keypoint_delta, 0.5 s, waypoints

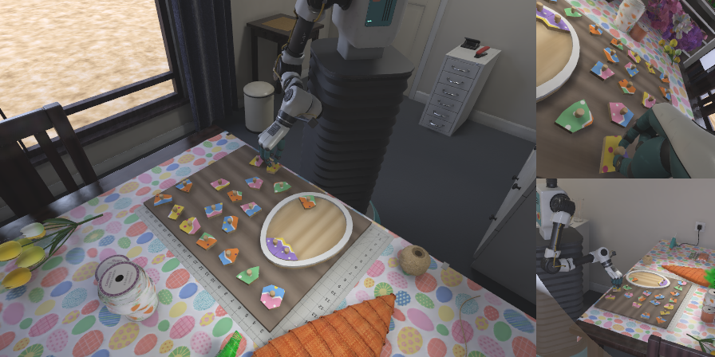R 18 663 811, 0 100 0, -81 0 -59, 1, tips 15 35 124, 16 58 126, 7 44 70, -10 40 62, -22 39 57. Base. Camera 723, 0 67 74, 100 0 0

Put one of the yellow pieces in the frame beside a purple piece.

R501465415490500502511500496t501505499i501495499m500500500r500500499l500500500 B500500500
